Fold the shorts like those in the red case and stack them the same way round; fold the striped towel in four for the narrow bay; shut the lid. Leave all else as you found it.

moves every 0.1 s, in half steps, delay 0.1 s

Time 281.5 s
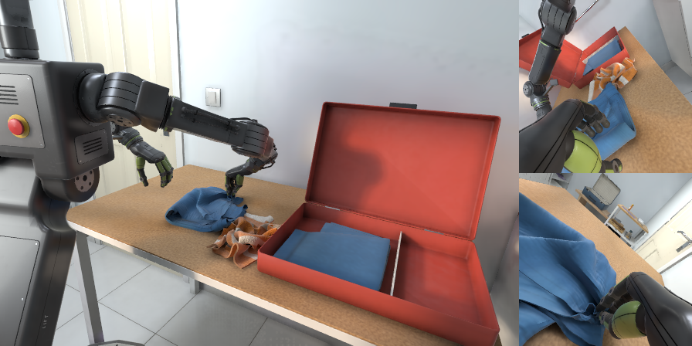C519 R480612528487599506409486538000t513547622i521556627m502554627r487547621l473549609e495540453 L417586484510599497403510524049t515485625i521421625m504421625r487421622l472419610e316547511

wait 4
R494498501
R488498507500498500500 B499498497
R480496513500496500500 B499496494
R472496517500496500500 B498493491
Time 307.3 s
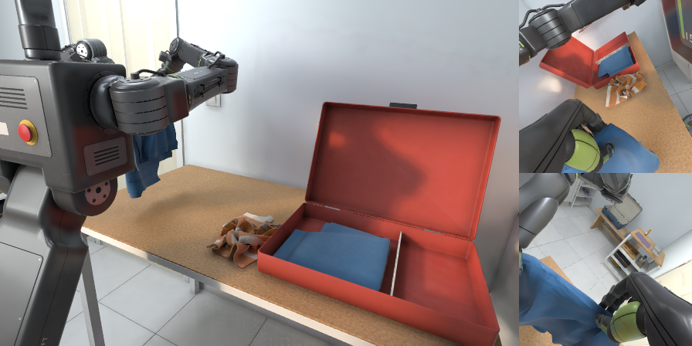C519 R408530533500600500402500518003t517541623i520560626m504557626r488550622l473551610e474499473 L400535486500600500401500515003t513462623i520444626m504442625r487445621l472447610e308511512

hold
hold
hold
hold
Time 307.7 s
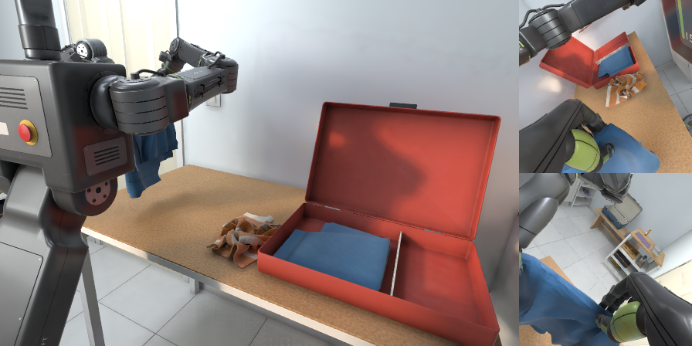C519 R408530533500600500402500518003t517541623i520560626m504557626r488550622l473551610e474499473 L400535486500600500401500515003t513462623i520444626m504442625r487445621l472447610e308511512

hold
hold
hold
hold
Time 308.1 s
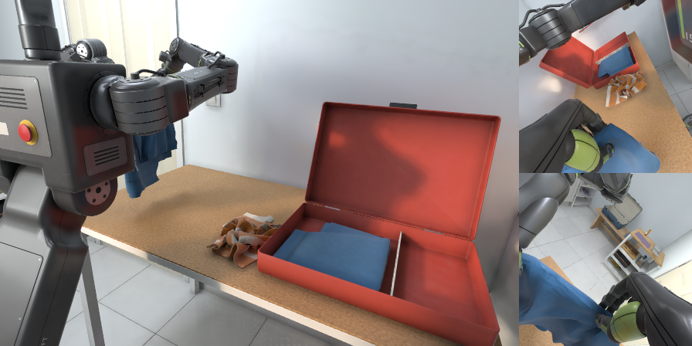C519 R408530533500600500402500518003t517541623i520560626m504557626r488550622l473551610e474499473 L400535486500600500401500515003t513462623i520444626m504442625r487445621l472447610e308511512

hold
hold
hold
hold
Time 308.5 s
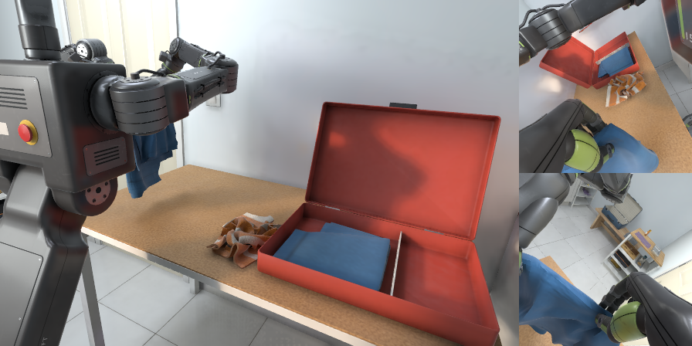C519 R408530533500600500402500518003t517541623i520560626m504557626r488550622l473551610e474499473 L400535486500600500401500515003t513462623i520444626m504442625r487445621l472447610e308511512

hold
hold
hold
hold
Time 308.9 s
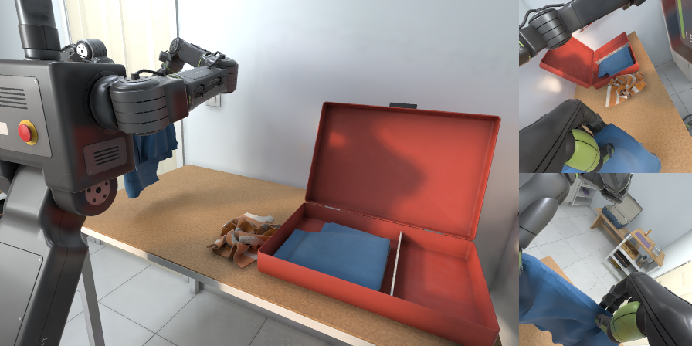C519 R408530533500600500402500518003t517541623i520560626m504557626r488550622l473551610e474499473 L400535486500600500401500515003t513462623i520444626m504442625r487445621l472447610e308511512

hold
hold
hold
hold
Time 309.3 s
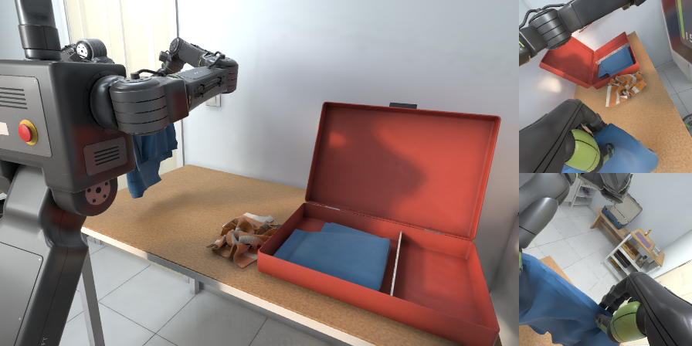C519 R408530533500600500402500518003t517541623i520560626m504557626r488550622l473551610e474499473 L400535486500600500401500515003t513462623i520444626m504442625r487445621l472447610e308511512

hold
hold
hold
hold
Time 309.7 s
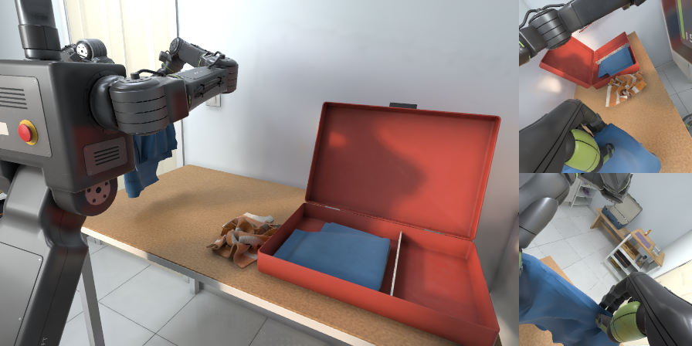C519 R408530533500600500402500518003t517541623i520560626m504557626r488550622l473551610e474499473 L400535486500600500401500515003t513462623i520444626m504442625r487445621l472447610e308511512

hold
hold
hold
hold
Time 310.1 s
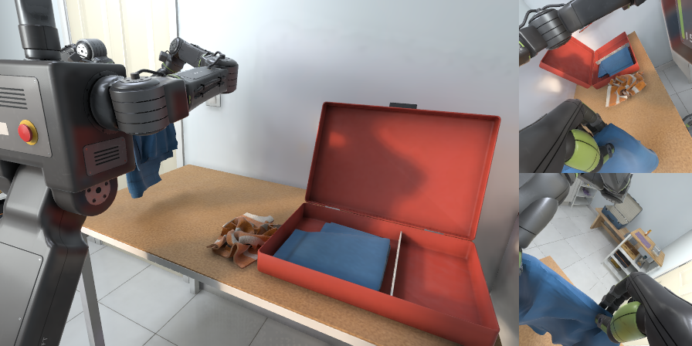C519 R408530533500600500402500518003t517541623i520560626m504557626r488550622l473551610e474499473 L400535486500600500401500515003t513462623i520444626m504442625r487445621l472447610e308511512

hold
hold
B500499499
B500493496
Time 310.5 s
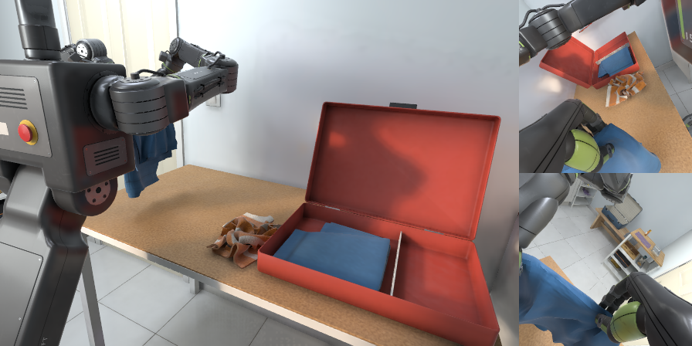C519 R408530533500600500402500518003t517541623i520560626m504557626r488550622l473551610e474499473 L400535486500600500401500515003t513462623i520444626m504442625r487445621l472447610e308511512

B500483490
B500472483
B500463477
B500454472
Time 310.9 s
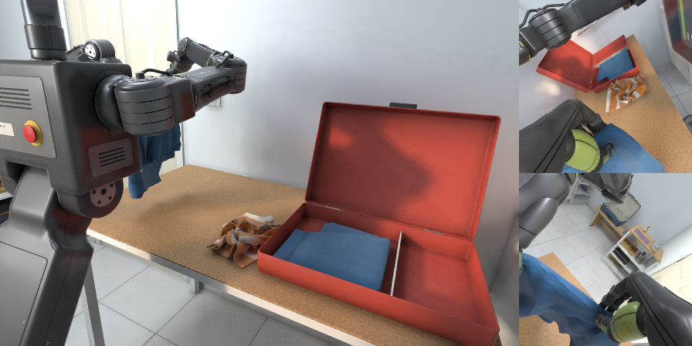C519 R420530530501600500402501522003t517541623i520560626m504557626r488550622l473551610e482499468 L410535483500600500402500519003t513462623i520444626m504442625r487445621l472447610e318511512

B500447468
B500441465
B499439463
B499437461
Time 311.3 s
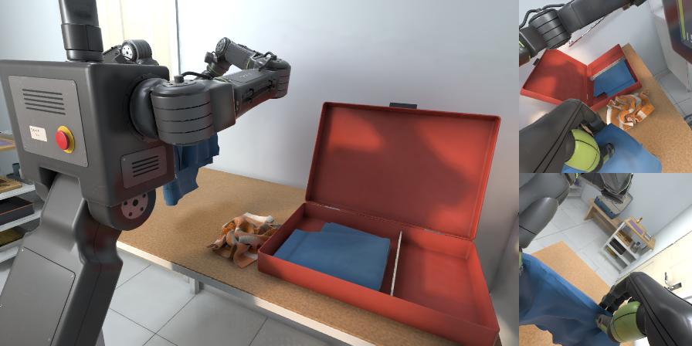C519 R455530517500600500405500532003t517541623i520560626m504557626r488550622l473551610e508499451 L440535471500600500404500528003t513462623i520444626m504442625r487445621l472447610e349511510

B499436461
B499438462
B499441464
B500446467
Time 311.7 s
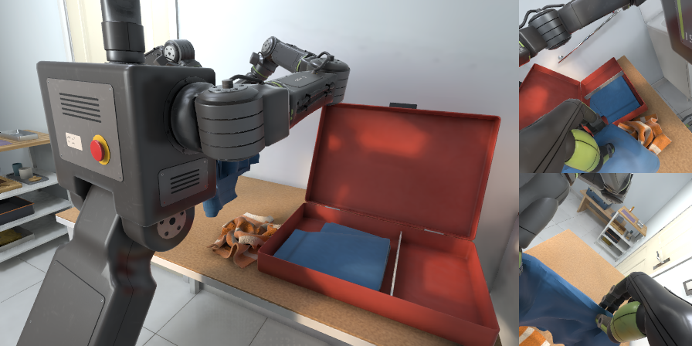C519 R492530498500600500409500543003t517541623i520560626m504557626r488550622l473551610e537499426 L473535454500600500408500539003t513462623i520444626m504442625r487445621l472447610e385511503

Rt502526488 B500453471
B500462476
B500471482
B500481489
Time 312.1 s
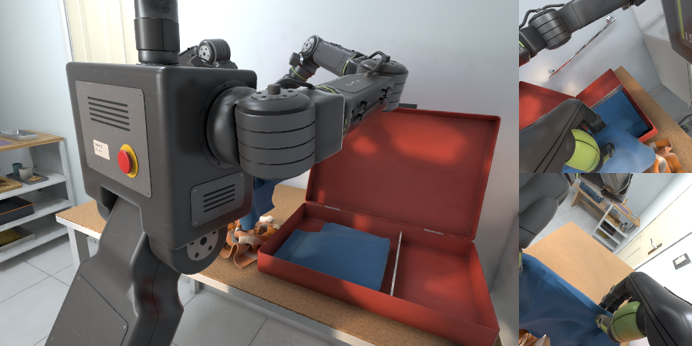C519 R518530481500600500413500550003t516540623i520559626m504557626r488550622l473551610e557499405 L494535440499600500412499547003t514462623i520444626m504442625r487445621l472447610e413511495

B500491495
Ri500480492
hold
hold
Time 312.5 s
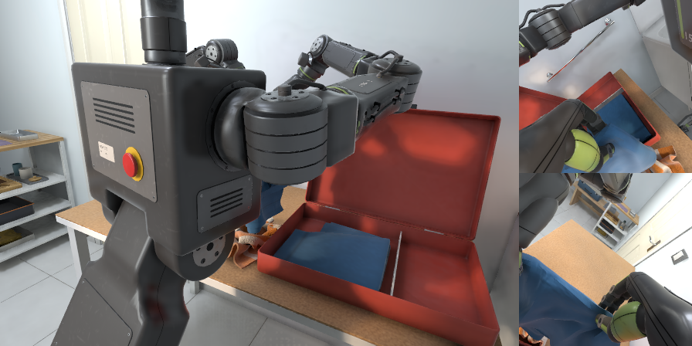C519 R521530478500600500414500551003t516540623i520559626m504557626r488550622l473551610e562499400 L497535437500600500412500548003t514462623i520444626m504442625r487445621l472447610e419511493

hold
Ri498480492
hold
hold
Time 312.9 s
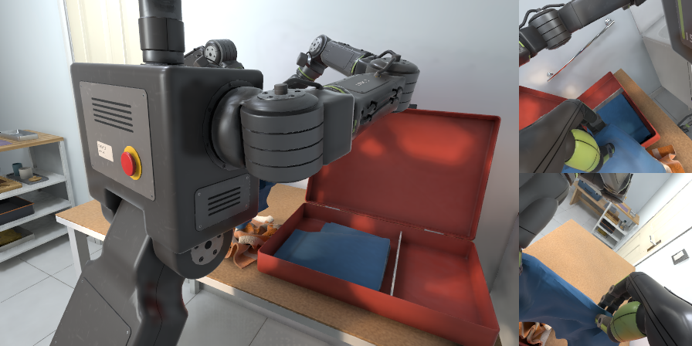C519 R521530479500600500414500551003t517540624i521559626m504557626r488550622l473551610e562499400 L497535438500600500412500548003t514462623i520444626m504442625r487446621l472447610e420511493

hold
hold
L499498497
hold
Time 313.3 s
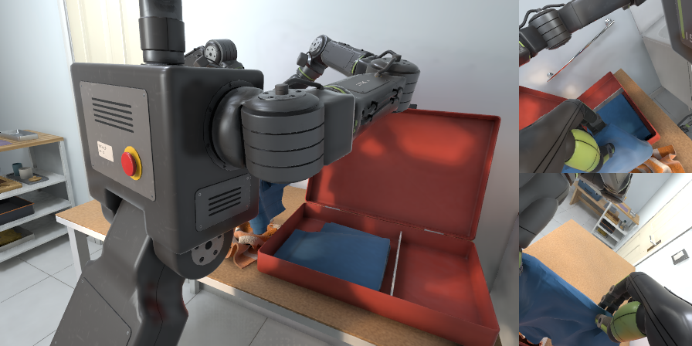C519 R521530479500600500414500551003t517540624i521559626m504557626r488550622l473551610e562499400 L497535438500600500412500548003t514462623i520444626m504443625r487446621l472447610e420511493

hold
hold
hold
hold
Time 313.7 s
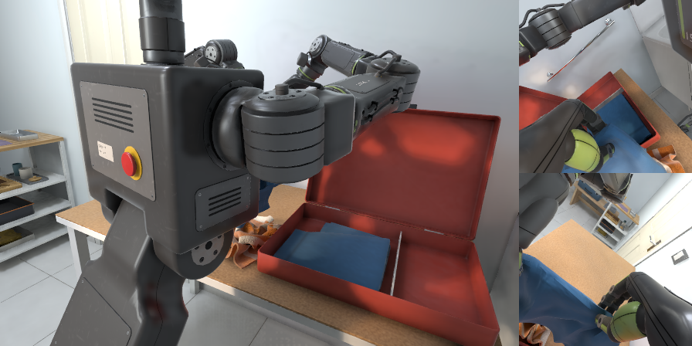C519 R521530479500600500414500551003t517540624i521559626m504557626r488550622l473551610e562499400 L497535438500600500412500548003t514462623i520444626m504442625r487446621l472447610e420511493

hold
hold
hold
hold
